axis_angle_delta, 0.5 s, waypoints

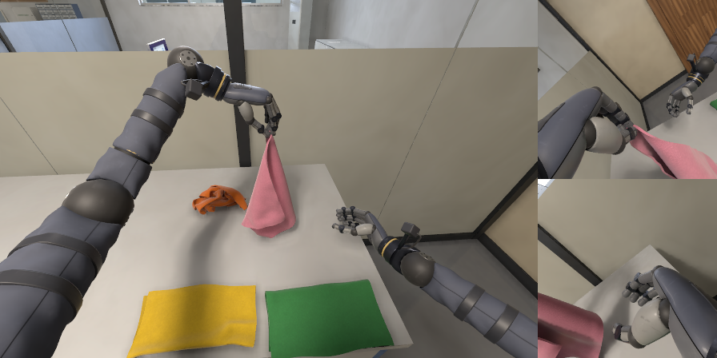R 575 -210 942, 41 88 -24, 91 -42 -1, 42, tips 15 19 124, 21 75 125, 4 75 125, -12 76 122, -27 77 110. L 631 3 1197, 4 -34 -94, -10 93 -34, 0, tips 18 -45 122, 16 -57 126, 4 -53 123, -12 -51 122, -28 -53 109. Base. Head 0 38. Camera 137 0 1437, 79 0 -62, 0 -100 0

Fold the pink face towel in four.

right position: 0.3 0.0 0.0; rotation: -0.02 0.01 1.00 1.2; gripper: 4.2; thumb: 0.0 0.0 0.0; index: 0.0 0.0 0.0; ring: 0.0 0.0 0.0; little: 0.0 0.0 0.0
left position: -0.1 0.0 -0.8; rotation: 0.04 -0.03 -1.00 0.8; thumb: 0.1 -2.5 -1.4; index: 0.3 2.0 -0.8; middle: 0.0 0.4 -0.2; ring: 0.0 0.0 0.0
head: 0.0 0.2
